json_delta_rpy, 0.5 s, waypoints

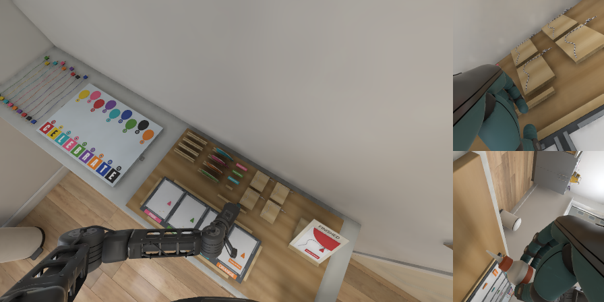R -58 -234 122, 75 57 -33, -64 74 -19, 27, tips 15 25 125, 24 67 126, 6 68 125, -11 43 55. L 243 -19 39, 1 -1 -100, -88 48 -1, 9, tips 17 -30 107, 18 -64 108, 6 -43 73, -10 -40 66. Base. Head 3 69. Camera 216 3 874, 36 2 -93, 4 -100 0

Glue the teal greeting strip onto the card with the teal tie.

{"right": {"position": {"x": 0.0, "y": 0.0, "z": 0.2}, "grip": 0.13, "thumb": {"thumb_x": 0.1, "thumb_y": 8.0, "thumb_z": -1.8}, "index": {"index_x": -0.4, "index_y": -4.5, "index_z": -1.5}, "middle": {"middle_x": -0.2, "middle_y": -3.7, "middle_z": -1.1}, "ring": {"ring_x": 0.0, "ring_y": 0.0, "ring_z": -0.1}}, "left": {"position": {"x": 153.0, "y": 8.0, "z": -2.7}, "rotation": {"roll": 0.0, "pitch": -0.1, "yaw": 0.0}, "thumb": {"thumb_x": 0.0, "thumb_y": 0.9, "thumb_z": -0.1}, "index": {"index_x": 0.0, "index_y": -0.1, "index_z": 0.6}, "middle": {"middle_x": 0.0, "middle_y": -0.2, "middle_z": -0.3}, "ring": {"ring_x": 0.0, "ring_y": 0.0, "ring_z": -0.2}}, "base": {"forward": -0.1, "left": -0.2, "turn_left": 0.0}, "head": {"pan": -0.1, "tilt": 0.0}}
